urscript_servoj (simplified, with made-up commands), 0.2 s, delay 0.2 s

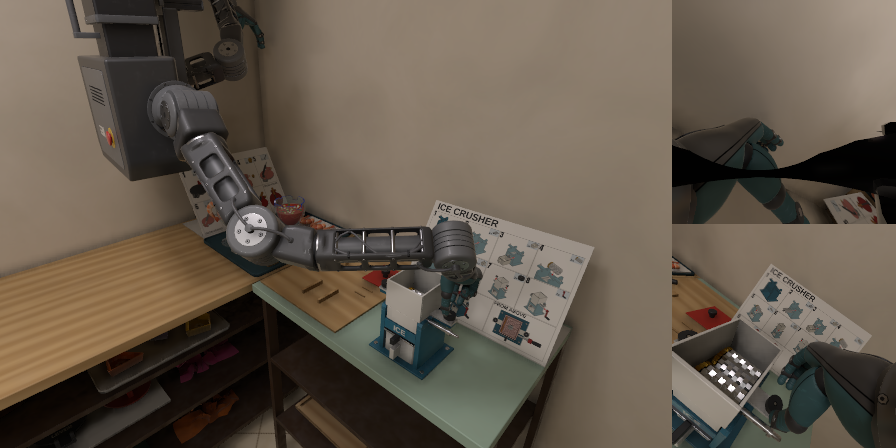R joints -6 51 41 63 75 -77 -59, 371 -736 1038, 0 5 -100, 98 20 1, 37, tips 15 20 124, 23 72 125, 6 73 125, -10 40 66. L joints 103 -20 53 87 -64 -115 -54, 532 393 1544, 0 0 -100, -100 0 0, 96, tips 15 12 123, 21 -106 124, 4 -106 125, -13 -107 122. Torso joints 617. Base. Camera -262 -1113 1551, 57 70 -42, 77 -63 0
right: servoj([-0.1130, 0.8939, 0.7116, 1.1025, 1.3088, -1.3500, -1.0276])
right: rq_move(155)
right: set_thumb([0.015, 0.020, 0.124])
right: set_index([0.023, 0.072, 0.125])
right: set_middle([0.006, 0.073, 0.125])
right: set_ring([-0.010, 0.040, 0.066])
left: servoj([1.8058, -0.3440, 0.9229, 1.5204, -1.1153, -2.0113, -0.9442])
left: rq_move(0)
left: set_thumb([0.015, 0.012, 0.123])
left: set_index([0.021, -0.106, 0.124])
left: set_middle([0.004, -0.106, 0.125])
left: set_ring([-0.013, -0.107, 0.122])
set_torso([0.617])
set_base([0.000, 0.000, 0.0000])

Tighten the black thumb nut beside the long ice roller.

right: servoj([-0.0871, 0.9091, 0.6885, 1.0607, 1.3288, -1.3723, -1.0909])
right: set_thumb([0.015, 0.021, 0.124])
right: set_index([0.023, 0.073, 0.125])
